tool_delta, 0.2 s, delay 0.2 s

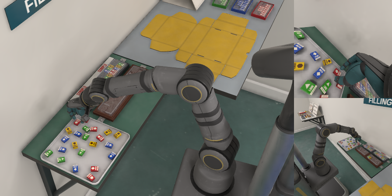R -236 997 857, 0 100 0, -86 0 50, 12, tips 13 22 104, 13 57 105, 6 36 62. Base. Camera 1829, 1 72 69, 100 -1 0

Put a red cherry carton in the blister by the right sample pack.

R500504504501499501501t500500500i500500500m500500500 B500500500
